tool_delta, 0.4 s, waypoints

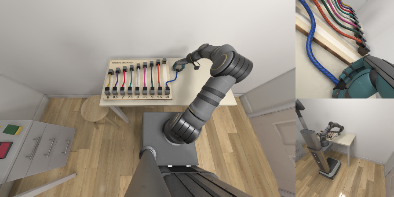R 230 603 510, 0 100 0, -96 0 29, 21, tips 13 22 104, 18 55 105, 4 55 105. Base. Head 0 66. Camera 1415, 0 91 41, 100 0 0

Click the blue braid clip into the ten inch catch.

R499501495500500499485t502518494i500488496m500491497
